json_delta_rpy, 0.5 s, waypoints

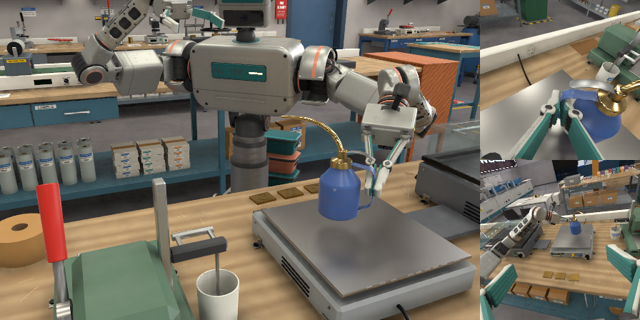R 438 11 436, 40 85 -34, 90 -43 -3, 144. L 772 539 187, 83 -4 -56, -5 -100 -1, 2. Camera 1493 576 506, -86 -36 -37, -39 92 0

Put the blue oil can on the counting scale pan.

{"right": {"position": {"x": -0.6, "y": -0.2, "z": 0.1}}, "left": {"position": {"x": -18.5, "y": 2.8, "z": -2.0}, "rotation": {"roll": -0.2, "pitch": 0.3, "yaw": 13.1}, "grip": 0.00}}
